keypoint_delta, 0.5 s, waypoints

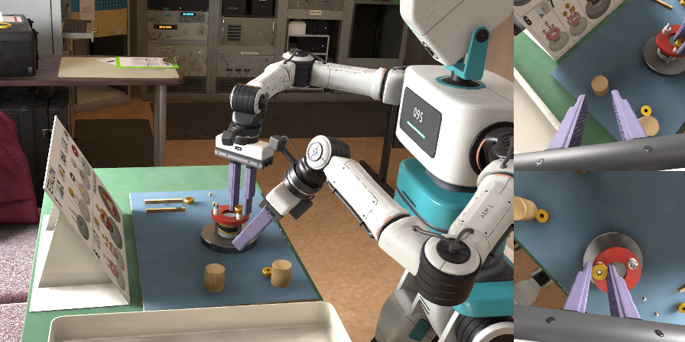R 6 654 1364, 0 100 0, -84 0 55, 25. L 20 615 1145, -52 82 26, 45 0 89, 41. Base. Camera 766, 3 38 92, 100 -7 0

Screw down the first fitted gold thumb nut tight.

R499500500460500491541500508 L500500500 B500500500
